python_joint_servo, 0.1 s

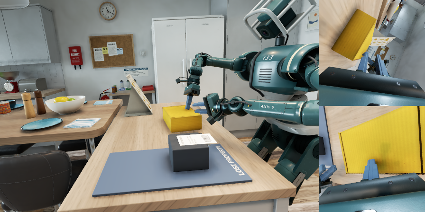R joints 104 37 -107 112 83 -54 72, 474 -55 89, 31 33 -89, 17 -94 -29, 0. L joints 51 64 -71 125 35 -7 137, 460 85 119, 56 -81 -18, 30 -1 96, 22. Torso joints 382. Base. Camera 657 887 328, -3 -97 -23, -100 5 -6
right.servo_j([1.819, 0.640, -1.873, 1.955, 1.451, -0.940, 1.256])
right.gripper.move(0.000)
left.servo_j([0.893, 1.117, -1.243, 2.181, 0.610, -0.128, 2.382])
left.gripper.move(0.022)
torso.move(0.382)
base.move(0.000, 0.000, 0.000)

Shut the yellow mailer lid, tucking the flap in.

right.servo_j([1.801, 0.638, -1.881, 1.952, 1.430, -0.929, 1.261])
left.servo_j([0.896, 1.116, -1.246, 2.178, 0.611, -0.126, 2.382])
